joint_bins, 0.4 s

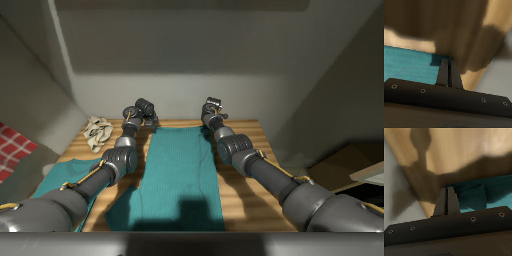R joints 53 -16 -7 36 38 -81 -112, 701 -112 23, 14 0 -99, -99 -1 -14, 3. L joints 45 2 4 55 -38 -92 -56, 685 250 23, 14 0 -99, 99 1 14, 4. Torso joints 769. Base. Head 0 49. Camera 128 0 662, 66 0 -75, 0 -100 0

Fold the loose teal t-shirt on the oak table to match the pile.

128 128 128 128 128 128 128 31 128 128 127 128 128 129 128 32 128 128 128 128 128 128
